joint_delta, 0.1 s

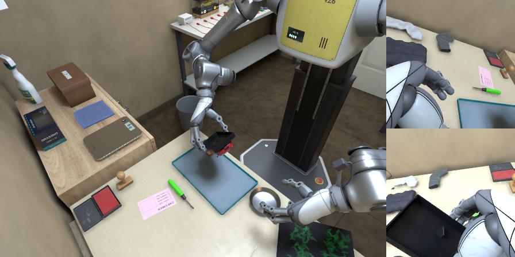R joints 31 37 -51 125 26 -66 101, 558 -12 187, -7 71 -70, 97 -12 -22, 82, tips 11 2 134, 25 100 136, 6 101 135, -11 101 132. L joints 11 60 -28 118 69 -38 68, 557 239 156, -8 -84 -54, -96 -8 28, 77, tips 11 -4 134, 25 -97 136, 7 -98 135, -11 -43 71. Torso joints 767. Base. Camera 919 392 777, -40 -59 -70, -77 63 -8

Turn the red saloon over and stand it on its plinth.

R451517564492566594513485t503541495i499479501m500487499r500494500 L505481502500504500525499t500500500i500500500m500500500r500500500 B500500500
